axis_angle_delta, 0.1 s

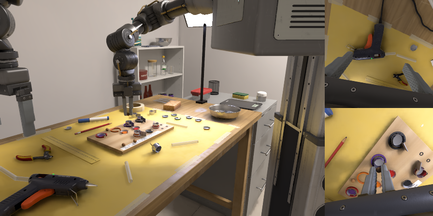R 422 -343 73, 0 0 -100, -97 -24 0, 11. L 606 110 185, 0 0 -100, 88 -47 0, 110. Base. Camera 291 580 357, -1 -96 -28, -100 1 0

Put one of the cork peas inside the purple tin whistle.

right position: 0.0 0.0 -0.9; gripper: 1.0
base: 0.0 0.0 0.0
